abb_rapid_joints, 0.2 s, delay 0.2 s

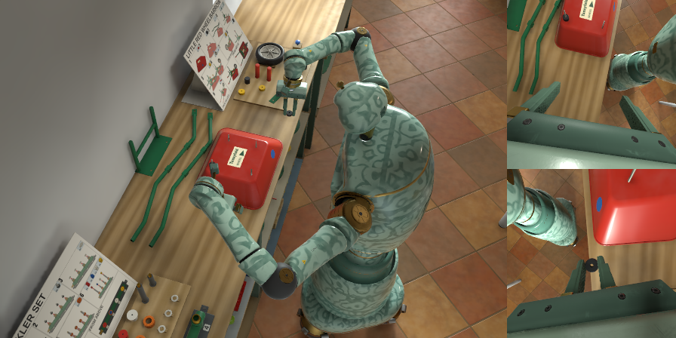R joints 114 73 -95 126 -102 99 -76, 394 -265 969, -5 27 -96, 99 15 0, 22. L joints 129 65 -94 99 -92 114 -89, 469 290 1107, 0 -43 -90, -100 1 0, 110. Torso joints 251. Base. Camera 139 1039 2391, 17 -57 -80, -96 -29 0
T_ROB_R: MoveAbsJ [113.9,73.4,-95.5,126.2,-101.9,98.6,-76.3], vmax, fine, tool0;
T_ROB_R: g_MoveTo 22.4;
T_ROB_L: MoveAbsJ [128.7,65.4,-94.3,99.0,-92.3,113.7,-88.6], vmax, fine, tool0;
T_ROB_L: g_MoveTo 110.0;
Set_torso [250.8];
Set_base [0.0,0.0,0.0];

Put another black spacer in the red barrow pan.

T_ROB_R: MoveAbsJ [112.2,51.0,-90.7,121.8,-97.3,96.7,-72.6], vmax, fine, tool0;
T_ROB_R: g_MoveTo 0.5;
Set_base [0.1,0.0,0.0];
